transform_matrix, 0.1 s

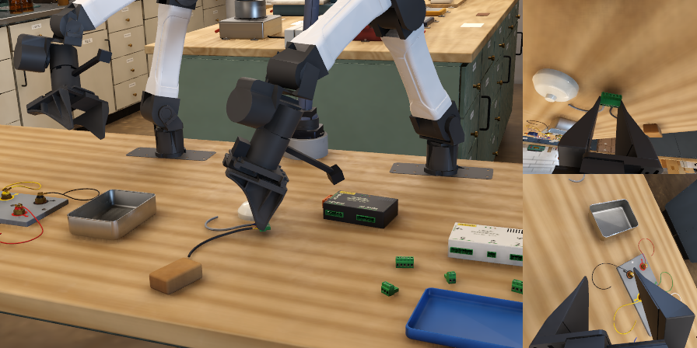R 324 -342 127, 54 34 -77, 84 -31 45, 75. L 444 49 23, 20 -41 -89, 90 44 0, 30. Camera 1512 430 479, -89 -32 -32, -32 95 -4
right matrix: 0.084 0.835 0.544 0.324 0.889 -0.310 0.338 -0.342 0.451 0.455 -0.768 0.127; gripper: 0.075
left matrix: -0.389 0.899 0.203 0.444 0.801 0.438 -0.409 0.049 -0.456 0.003 -0.890 0.023; gripper: 0.030

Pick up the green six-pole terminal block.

left matrix: -0.389 0.899 0.203 0.445 0.800 0.438 -0.409 0.049 -0.456 0.004 -0.890 0.022; gripper: 0.020
